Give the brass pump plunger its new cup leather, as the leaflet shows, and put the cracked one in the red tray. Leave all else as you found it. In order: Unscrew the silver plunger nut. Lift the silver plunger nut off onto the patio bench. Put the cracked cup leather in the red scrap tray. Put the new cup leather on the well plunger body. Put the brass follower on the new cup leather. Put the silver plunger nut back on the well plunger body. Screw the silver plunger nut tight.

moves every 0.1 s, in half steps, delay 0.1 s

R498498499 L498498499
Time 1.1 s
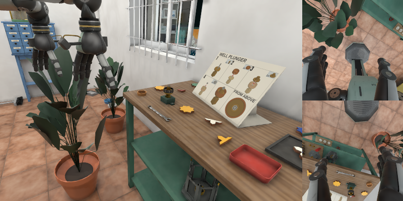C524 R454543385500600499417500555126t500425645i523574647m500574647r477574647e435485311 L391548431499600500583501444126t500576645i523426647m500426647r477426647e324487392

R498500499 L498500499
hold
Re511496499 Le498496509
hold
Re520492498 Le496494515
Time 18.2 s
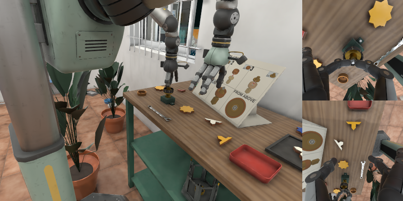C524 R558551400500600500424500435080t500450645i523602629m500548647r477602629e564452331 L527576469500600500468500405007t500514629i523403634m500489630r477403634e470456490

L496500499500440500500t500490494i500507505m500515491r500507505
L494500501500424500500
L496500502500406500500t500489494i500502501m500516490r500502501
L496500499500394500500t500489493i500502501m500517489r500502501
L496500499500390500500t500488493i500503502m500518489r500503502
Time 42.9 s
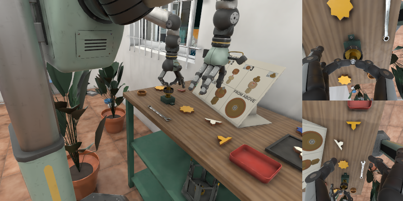C524 R558551400500600500424500435080t500450645i523602629m500548647r477602629e564451331 L527575468500600501405500470008t500514629i523422645m500489630r477421645e466474499

L497506500500514500500t500501500m500500501
L497506500500526500500m500499500
L496504499500560500500t500501501
L496502499500594500500t500502500m500498500e510478488
L498498499500608500500t500504500m500497500
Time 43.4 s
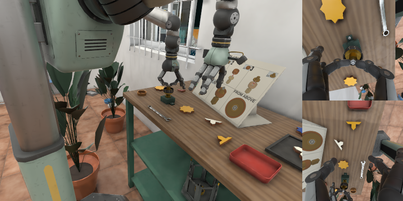C524 R558551400500600500424500435080t500450645i523602629m500548647r477602629e564451331 L527576468500600500400500495010t500515628i523422645m500488630r477421645e466473499

L497498497500610500500t500505500m500497500e510468485
L496498499500606500500m500497500
L496496499500608500500t500501500i500492496r500492496
L496498499501608498500t500499500i500486492r500484491e509472482
L497498500501606498500i500482488r500484490
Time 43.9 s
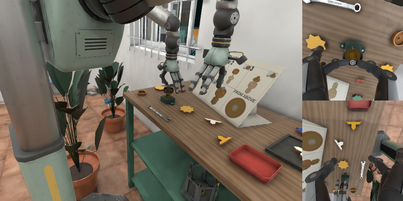C524 R558551400500600500424500435080t500450645i523602629m500548647r477602629e564451331 L527576468500600500444500583018t500520628i523420644m500484630r477420644e468465495

L497498500500608500500i500487491r500486490
L496498499500608500500i500490493r500490493e507488488
L496498502500608500500i500494495e502492494
L496498502500608500500i500496497r500497497e501500498
L496498502500608500500r500499499e499508504
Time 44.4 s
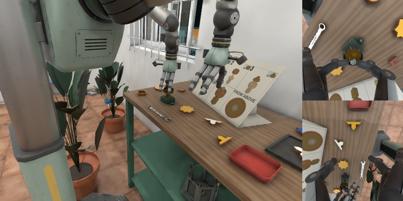C524 R558551400500600500424500435080t500450645i523602629m500548647r477602629e564451331 L526576468500600500542500591018t500519628i523399631m500483630r477399630e469459492

L496498499500608500500i500497497e500506503
L496500502500608500500i500498498r500499499e500500500
L497500500500608500500e500502500
L497498500500608500500i500497497e501502498
L497498500500608500500i500497497e500500500
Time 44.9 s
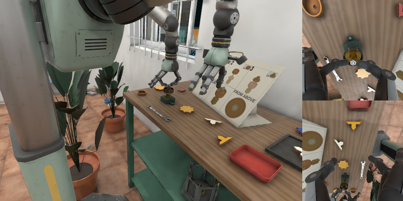C524 R558551400500600500424500435080t500450645i523602629m500548647r477602629e564451331 L526576468500600500599500510018t500519628i523400631m500483630r477398629e469459492

L497498503501608498500e501498498
L499498502501608498500e504504498
L497498500500608500500e502506501
L497498500500606500500e503500497
L497500500500608500500e501502498
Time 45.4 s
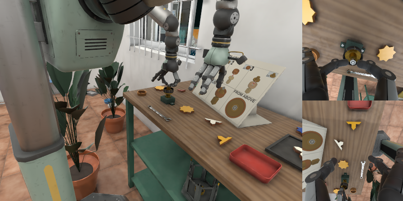C524 R558551400500600500424500435080t500450645i523602629m500548647r477602629e564451331 L526576469500600500560500420018t500519628i523400631m500483630r477398629e469459492

L498498499500602500500
L500498500500580500500
L497498500500554500500
L497498500500528500500
hold
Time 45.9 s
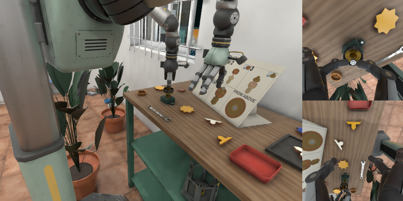C524 R558551400500600500424500435080t500450645i523602629m500548647r477602629e564451331 L527576469500600500482500402018t500519628i523400631m500483630r477398629e470457490

hold
L497500500498500499500
hold
hold
L496498499500514500500t500499500i500498498m500502500
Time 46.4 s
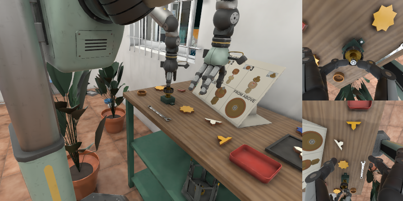C524 R558551400500600500424500435080t500450645i523602629m500548647r477602629e564451331 L527576469500600500478500402018t500519628i523400631m500483630r477398629e470456490

L497498500500524500500t500495500m500505500
hold
L498498499501500498500m500505500
L497498500501488498500t500502500m500505500
L497498500500474500500t500501500m500501499
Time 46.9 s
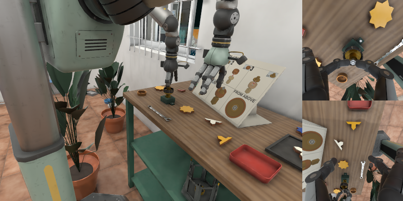C524 R558551400500600500424500435080t500450645i523602629m500548647r477602629e564451331 L527576469500600500469500405010t500515629i523400632m500488631r477398629e470456489

L496500499500440500500t500498498i500498499m500503497r500502502
L496500499500406500500t500495498i500502502m500506496r500505504
L496498499500394500500i500506505m500507496r500506505
L496498499500390500500t500495498r500506505
L496500499500388500500i500507505m500508496r500506505
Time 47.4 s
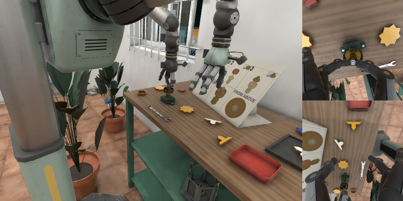C524 R558551400500600500424500435080t500450645i523602629m500548647r477602629e564451331 L527576469500600500532500405009t500515628i523402633m500489630r477402632e469461493

L496500499498390499500i500506504r500507505
L496500499498392499500r500507504
L496500499500392500500i500506503r500507504
L496500499500390500500i500506503r500507504
L497500497500388500500i500506503r500507504e499524504
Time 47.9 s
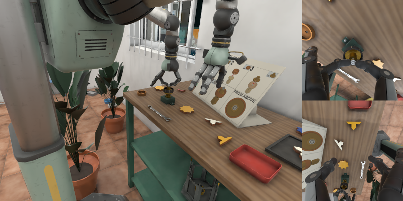C524 R558551400500600500424500435080t500450645i523602629m500548647r477602629e564451331 L526575468501600500596499471009t500515628i523410639m500489630r477411639e466470498

L497500497500388500500i500507503r500507504
L498500499500392500500i500506503r500507503e502510501
L497500500499392502500
L498500499500392500500e507502495
L498500499500388500500e501498498
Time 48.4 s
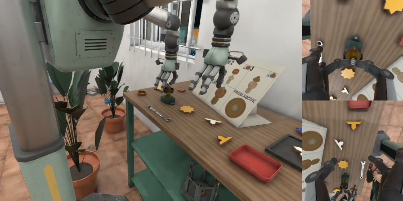C524 R558551400500600500424500435080t500450645i523602629m500548647r477602629e564451331 L526575468500600500565500576009t500515628i523421644m500489630r477422645e465475500

L498498499500390500500e503494497
L499498502500390500500
L499500502500390500500e505502497
L497500500498390499500e500500500
L499500502500388500500e501494498
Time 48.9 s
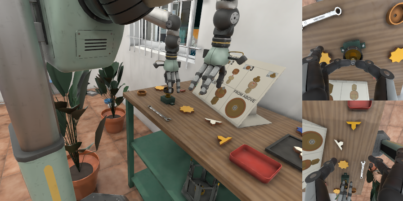C524 R558551400500600500424500435080t500450645i523602629m500548647r477602629e564451331 L527575468500600500466500594008t500515628i523421645m500489630r477423645e466474499

L499498502500390500500
L499498502500390500500e500498500
L496500502498390499500e500500500
L496498502500390500500e500496500
L496498502500390500500e500502500
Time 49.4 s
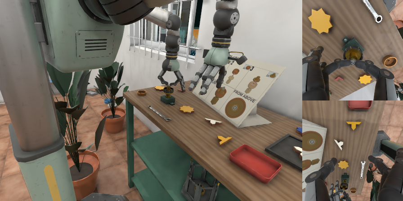C524 R558551400500600500424500435080t500450645i523602629m500548647r477602629e564451331 L527575468500600500401500517007t500515628i523421645m500489630r477423645e466474499

L497498500500394500500
L497498500500418500500
L496498502500444500500
L496498502500472500500
L496496499
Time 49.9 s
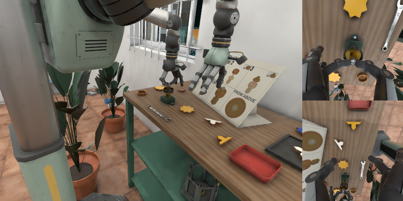C524 R558551400500600500424500435080t500450645i523602629m500548647r477602629e564451331 L527575468500600500419500441007t500515628i523421645m500490630r477423645e465477500

L496490499
L497484500
L497478500e498476499
L496476499e500468497
L498480499e500474497
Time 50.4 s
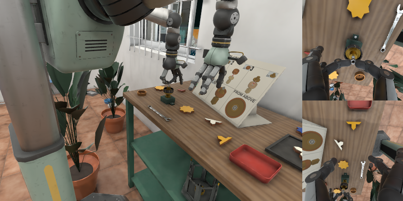C524 R558551400500600500424500435080t500450645i523602629m500548647r477602629e564452331 L527572469500600500424500435007t500515628i523421645m500490630r477423645e465475500

Le504486495
L497496500
hold
hold
hold
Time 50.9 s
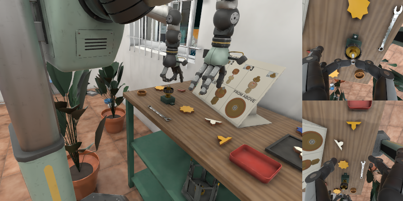C524 R558551400500600500424500435080t500450645i523602629m500548647r477602629e564451331 L527569469500600500424500435007t500515628i523421645m500490630r477423645e465471500

R490502512 L495486503500506497500
R483506530 L488476511500518497500
R472512554 L476490530503548497500
R462516575 L463510549503578493500e456482529
R453522593 L452520562502596491500e441484537
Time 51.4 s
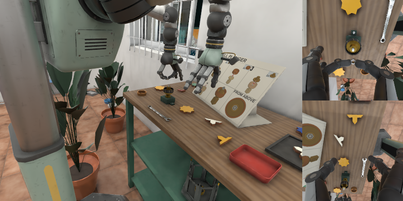C524 R554554408500600500424500435080t500450645i523602629m500548647r477602629e565451339 L524568473502600501409502458007t500515628i523421645m500490630r477423645e461468502

R448524602 L449520567500602490500e430490541
R448524602 L450522565499606489500e427492539
R449524601 L451520563499606489500
R451524599501500498500 L452520562496604492500
R453524596e462520608 L454522560495602493500
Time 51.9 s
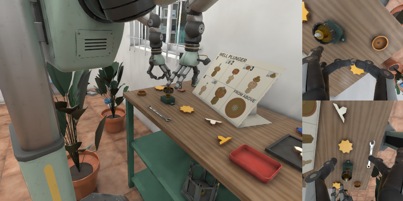C524 R541561437500600500424500435080t500450645i523602629m500548647r477602629e563453371 L511574491510599494415512551007t500515628i523421645m500490630r477423645e442465513

R453524596e454518602 L457536560493602492500
R453524596 L458556558492598494500
R458522584 L469572542495570496500
R467518569 L485576521498538499500e517560504
R478510546 L495562506e509568505
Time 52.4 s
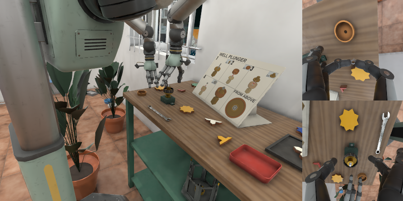C524 R529568462500600499424500435080t500450645i523602629m500548647r477602629e551459397 L501589506504598481478519596007t500515628i523421645m500490630r477423645e436469516

R486506527 L498540499e503554503
R491502511 L499522494503500500500e503534503
L498512496506500499500e503520500
L498508496e503516500
L500504497e502516501
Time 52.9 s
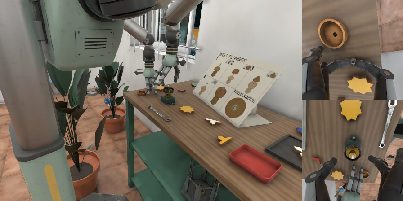C524 R526569468500600500424500435080t500450645i523602629m500548647r477602629e546462405 L501598506504598483481518597007t500515628i523422645m500490630r477423645e437481517

Le502514501
L500502497
Lt500495497i500501500m500507497
Le504510501
hold
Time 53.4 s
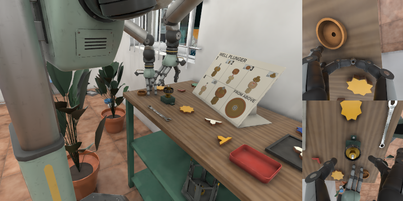C524 R526569468500600500424500435080t500450645i523602629m500548647r477602629e546462404 L501599506504598483481518597007t500515628i523422645m500490630r477423645e436484518

L500498497500502500500
hold
L500498497
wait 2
L501498496
R502498494 L502496494
hold
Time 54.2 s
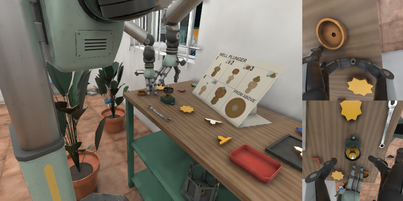C524 R526569468500600500424500435080t500450645i523602629m500548647r477602629e546462404 L501599506504598483482518597007t500514628i523423645m500489630r477423645e436484518

hold
hold
R498512499t500503500m500498500 Lt500497499m500504498
R494526501t500505500m500495500 Lt500499500m500501500
R496534499 Lt500501500m500499500
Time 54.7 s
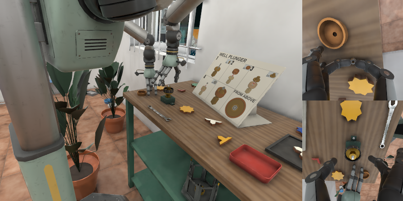C524 R526570468500600500424500435079t500451645i523602629m500548647r477602629e546463404 L501598506504598483482518597007t500514628i523423645m500489630r477423645e436484518

R498534499m500495500
R500530497t500502500m500495500 L498488496t500502500m500498500
R500522497t500502500m500495500 L498476496t500505500i500489495m500494500r500489495
R501512496t500504500m500495500 L500468497t500508500i500486493m500491500r500483491
Rt500505500m500495500 L493464492502506501500t500510502i500484490m500489500r500486492
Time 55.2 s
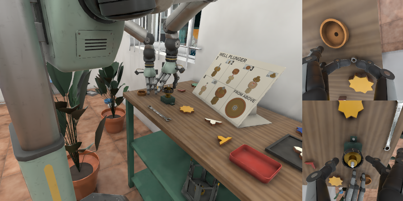C524 R526579469500600500424500435067t500455645i523602629m500540647r477602629e546468406 L501596506504598483482518597012t500516628i523420644m500487631r477420644e435483518

Rt500505500m500495500 L476462473504532501500t500511501i500487491m500489500r500487491
Rt500505500m500495500 L457466452507562501500t500512501i500489492m500489500r500490492
Rt500505500m500495500 L446478443511584499500t500512504i500492494m500489503r500492494
Rt500505500m500495500 L447490444513596497500t500513509m500488508
R500498497t500505500m500501500 L463496460513600497500t500511512m500488512r500498498e507488498
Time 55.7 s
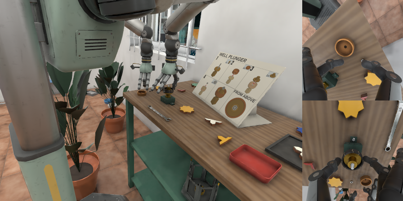C524 R526579469500600500424500435056t500461645i523602629m500534647r477602629e546469406 L494588499499599487514513598039t500530629i523400631m500472631r477401632e432475518

Rt500502500m500496499 L485496477511596493500t500511512m500492511e511490496
Rt500505499i500497503m500490498r500497503 L498496490508584493500t500508508m500492508r500499499e507498498
Rt500507499i500494505m500484497r500494505 L503496497507568495500t500504504r500496497e503508500
R500488497t500508499i500494505m500485497r500494505 L504498498504546495500t500501501
R500474497t500509499i500494505m500485497r500494505 L503498500501528496500r500498498
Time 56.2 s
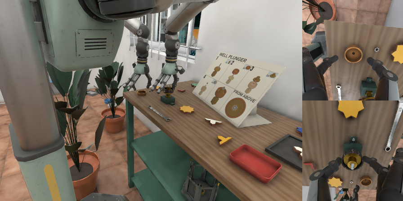C524 R526580468500600500424500435051t500464645i523600631m500532647r477600631e546469407 L488587493499600499588502548075t500547645i523398629m500455646r477399631e433473518

R500466497i500494505r500494505 L503496500501514498500
R498462496i500493505r500493505 Lt500500499
R498460496i500493505r500493505 L500498497500500500500
R500460497 Lt500501500
R498466499i500496503r500496503
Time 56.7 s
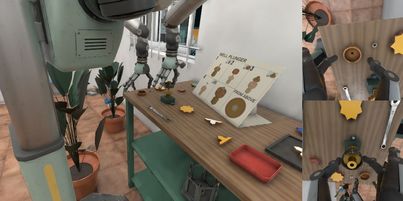C524 R526571468500600500424500435050t500464645i523590639m500531647r477590639e546464405 L489587493500600500593500536075t500547645i523398629m500454647r477397629e432473518

R498474499
R498486496i500499500r500499500
Ri500501499r500501499
hold
hold
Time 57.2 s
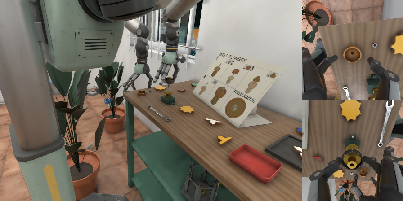C524 R526566468500600500424500435050t500464645i523585643m500531647r477585643e546461404 L489587493500600500593500536076t500548645i523398629m500454647r477397629e432473518

R508498483500504500500 L499514494t500497499m500503498
R515500466500508500500 L499528492t500495497m500505496e507534501
R528504440500514500500e535496456 L499534492m500506495e503544503
R541506417500520500500e548496438 L499530494t500495494m500505493e504536501
R549506401500526500500e557502420 L500524497t500496493m500504493
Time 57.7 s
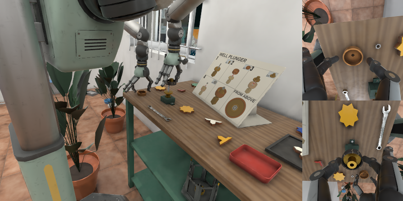C524 R529567462500600500420500439050t500464645i523584643m500531647r477584643e551460398 L489592492500600500593500536067t500544643i523398629m500459643r477397629e433478518

R551508392502528501500e556506409 L501516498t500495493m500504493
R553510386500528500500e552502398 L500512497t500497494m500504493
R554508389499528502500e542506400 L500506497t500497496m500505494
R554508389499528502500e537508394 L498504499t500499497m500505497
R555508390500528500500e529510387 L498504499t500500503m500502501r500501501
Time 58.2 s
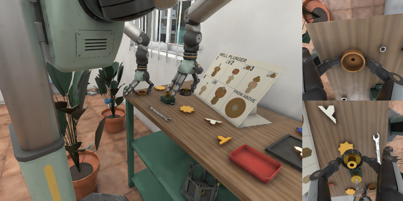C524 R544569433500600500407500462050t500464645i523584643m500531647r477584643e565460371 L489597492500600500593500536053t500537634i523398629m500467632r477397629e434482518

R552508391500528500500e521512385 Lt500499505i500502502m500505501r500504504
R552508391500528500500 Lt500495504i500506505m500508499r500506505
R554508392498528499500e506532381 Li500508506r500506505
R554510392498528499500e497540379 L497500497t500494499i500507505m500509495r500506505
R552510391499528502500e485532385 L497494497t500493497i500506505r500506505
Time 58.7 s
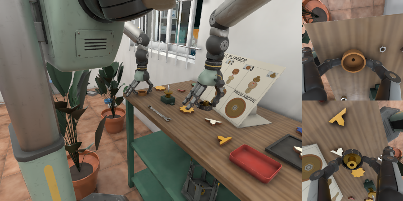C524 R559572403500600501401500488050t500464645i523584643m500531647r477584643e570465338 L489597492501600500593499536051t500537637i523403634m500469633r477402633e433482518

R552508391500528500500e475526385 L497482497i500507504m500508496r500506505
R553506393500528500500e468526397 L498464499i500507504m500507498r500506504
R551508392498528499500 L498456499t500493497i500507504
R550508397498528499500 L497464500i500507504r500503502
R549508401498526499500 L497476500i500507504r500504502
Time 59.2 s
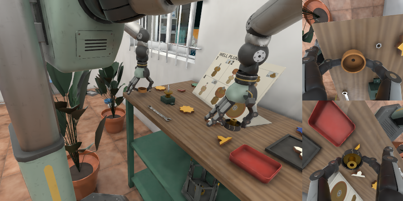C524 R574575372500600501401500515050t500464645i523584643m500531647r477584643e561474305 L489591492500600500593500536050t500536635i523413640m500469631r477411640e432479519

R540518419498522499500 L497488500
R528528443498516499500 Li500504502
R514528470498508499500 Li500503501r500504502
R502522491
R497512500 Lr500504502
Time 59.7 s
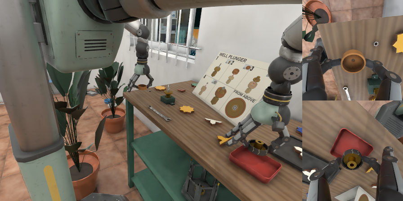C524 R584581353500600500405500532050t500464645i523584643m500531647r477584643e553481292 L489588492500600500593500536050t500536634i523421645m500469631r477416642e431477519

R497502500
Lr500503501
hold
Lr500503501
hold
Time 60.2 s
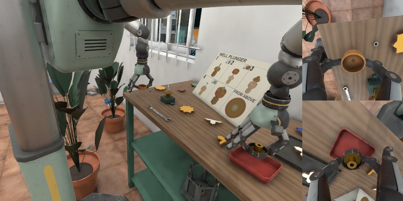C524 R584583352500600500405500532050t500464645i523584643m500531647r477584643e553482293 L489588492500600500593500536050t500536634i523422645m500469631r477421645e431477519

hold
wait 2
R495496503 L496500502
L495500503
R496496502
R496496502
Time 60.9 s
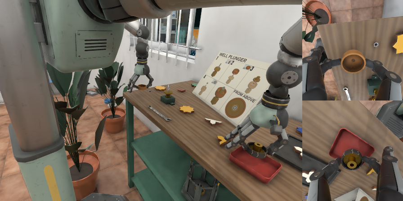C524 R583583353500600500405500532050t500464645i523584643m500531647r477584643e554482293 L489588492500600500593500536050t500536634i523422645m500469631r477422645e431477519

hold
hold
R498504496
R499516489
R497530487e500514500 Le504502501
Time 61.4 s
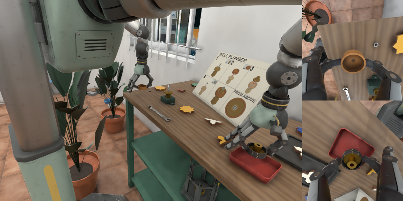C524 R583584353500600500405500532050t500464645i523584643m500531647r477584643e554482293 L489588492500600500593500536050t500536634i523422645m500469631r477422645e431477519

R496542492e504516508
R497540495500502500500
R500526500
R499512502501500498500
hold
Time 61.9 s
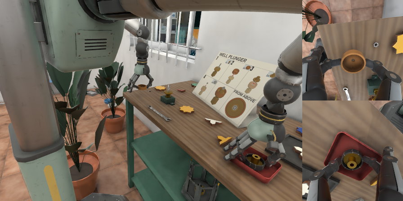C524 R584594351500600500406500533050t500464645i523584643m500531647r477584643e555484294 L489588492500600500593500536050t500536634i523422645m500469631r477422645e431477519

hold
hold
Rt500509498m500487497 L500498497
R496500499t500504499i500502499m500494499r500502499 L504492485500498500500
Rt500499500i500501500m500499500r500501500 L514484470500492500500
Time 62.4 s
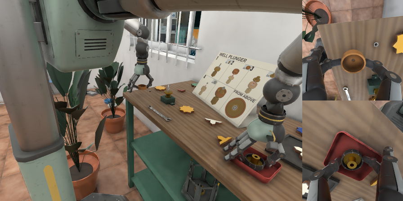C524 R584594351501600500406501533050t500464645i523584643m500531647r477584643e554485294 L489588492500600500593500536050t500536634i523422645m500469631r477422645e431477519

Rm500501500 L531470446500486500500
R498498499 L546456427500482500500e568480473
R498488499t500499500i500499500m500501500r500499500 L569448422500478500500
R498478499i500502499m500502500r500502499 L585446427500476500500
R497474500t500496500i500504498m500506500r500504498 L598448443500476500500
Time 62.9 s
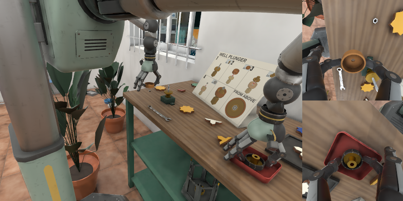C524 R583593351500600500406500533054t500461645i523584643m500533647r477584643e554485293 L502577474500600500586500551050t500536634i523422645m500469631r477422645e445473513

R497476500m500506500 L603452465500478500500
R497484503t500498500i500507495m500504500r500507495 L594460479498482499500e573474441
Rt500501500 L578472486498486499500e561468444
Rt500501500i500511491r500511491 L549494493e541488462
Rr500509493 L520514498501496498500
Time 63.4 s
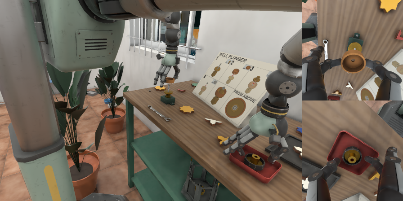C524 R584589351500600500406500533062t500459645i523590639m500539647r477590639e553484292 L528568466500600500576500565050t500536634i523422645m500469631r477422645e465467498

Ri500508494 L502514501
Ri500505496r500505496
Ri500504497r500503497
Ri500505496r500504497
Ri500505495
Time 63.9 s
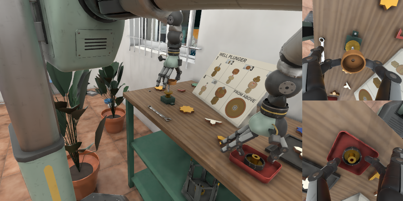C524 R583589351500600500406500533062t500459645i523598633m500539647r477595636e553484292 L529570466500600500575500566050t500536634i523422645m500469631r477422645e468468496

hold
Ri500503497r500504496
Rr500504496
hold
Rr500502498
hold
Ri500504496
hold
Rt500502500i500503497m500498500r500506494
Rt500505500m500495500 L493502502
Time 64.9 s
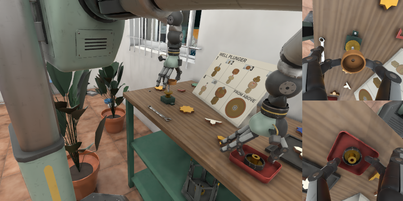C524 R583589351500600500406500533062t500459645i523600632m500539647r477596635e553484292 L529570466500600500575500566050t500536634i523422645m500469631r477422645e468468496

Rt500508500m500491500 L492504504
Rt500511500m500489500 L491504505
Rt500512500m500489500 L489504507
Rt500503499i500503497m500496499r500505496 L489504507
Rt500507499i500501499m500490498r500502498 L491504505
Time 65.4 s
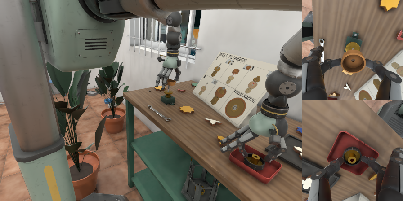C524 R583589351500600500406500533040t500469645i523599632m500527647r477598634e553484292 L528571467500600500575500566050t500536634i523422645m500469631r477422645e467468498

Rt500503500i500504497m500498500r500504496 L492506504
Rt500501500m500499500 L493508502
Rt500504499i500503498m500495499r500503497 L494508501
Rt500499500i500502498m500501500r500505496 L497508500
Rt500503499i500500499m500496499r500504496 L497508500
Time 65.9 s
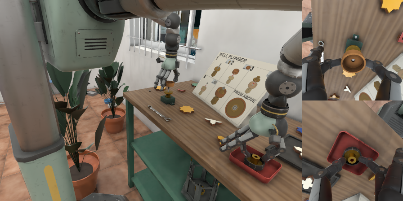C524 R583589351500600500406500533030t500474644i523602630m500522646r477598634e553484292 L526573468500600500575500566050t500536634i523422645m500469631r477422645e466470499

Rt500501501i500502498m500503501r500505496 L497508500
L497510500
Rt500500501 L497510500
Rr500503497 L497508500
L497508500
